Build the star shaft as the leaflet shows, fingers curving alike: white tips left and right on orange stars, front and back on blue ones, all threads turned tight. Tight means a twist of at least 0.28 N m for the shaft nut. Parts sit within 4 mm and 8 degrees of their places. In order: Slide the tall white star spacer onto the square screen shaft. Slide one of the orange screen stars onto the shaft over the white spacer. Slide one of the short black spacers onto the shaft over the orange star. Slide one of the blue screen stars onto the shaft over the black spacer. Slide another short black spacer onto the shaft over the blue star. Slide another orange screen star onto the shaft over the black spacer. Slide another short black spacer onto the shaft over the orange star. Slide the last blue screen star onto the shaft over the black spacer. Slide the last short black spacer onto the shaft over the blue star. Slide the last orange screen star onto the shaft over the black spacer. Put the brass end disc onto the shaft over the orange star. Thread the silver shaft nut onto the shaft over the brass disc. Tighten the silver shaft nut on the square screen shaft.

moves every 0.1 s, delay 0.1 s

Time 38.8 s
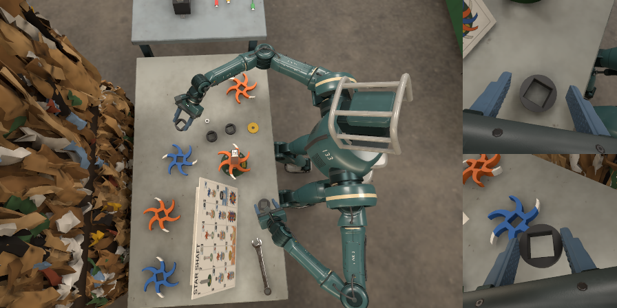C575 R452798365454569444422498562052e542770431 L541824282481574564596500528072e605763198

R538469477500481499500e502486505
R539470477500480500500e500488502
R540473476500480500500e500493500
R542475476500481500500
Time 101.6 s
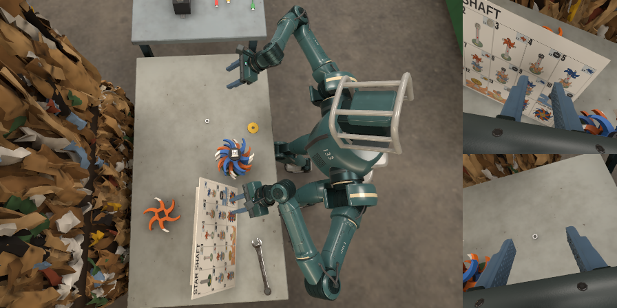C575 R502755401429571502502499600066e575749460 L505756274430570486480500598031e571734214

R498504512
hold
hold
hold
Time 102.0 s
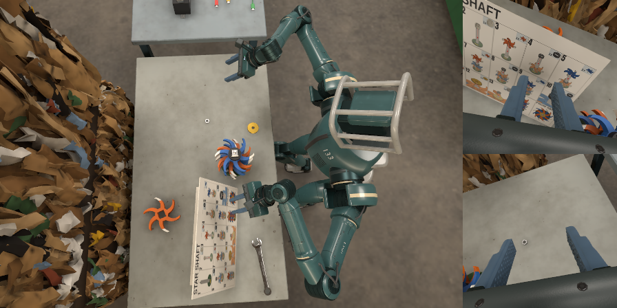C575 R502757406429570505506498600066e577750461 L505756274430570486480500598031e571734214

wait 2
B500500506
B499501516
B498501528
B498501539
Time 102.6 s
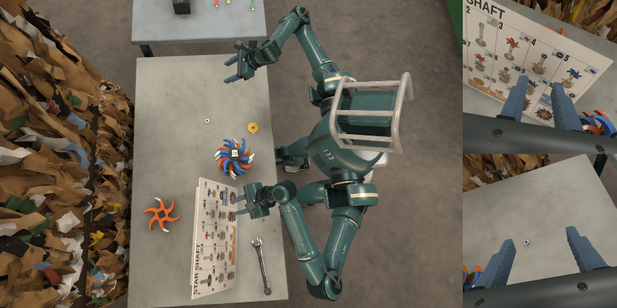C575 R500757402429570503503498600066e571749458 L507756270431570483477500597031e576734211

B498501549
B497501558
B496501565
B496501571
